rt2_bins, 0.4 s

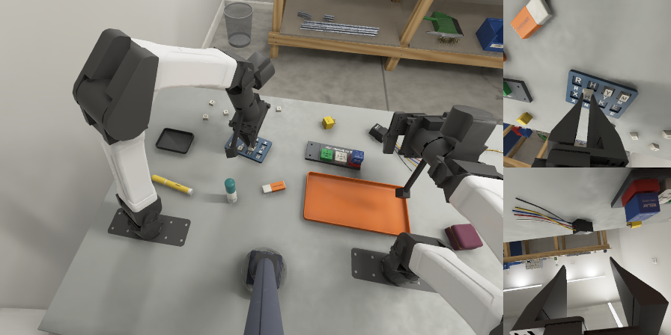R 358 -294 110, 89 8 -46, -12 99 -5, 75. L 327 88 40, 12 -22 -97, 25 95 -19, 14. Camera -93 12 629, 50 9 -86, 17 -99 0

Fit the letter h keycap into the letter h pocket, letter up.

0 128 128 128 128 128 128 0 126 130 125 130 130 125 213
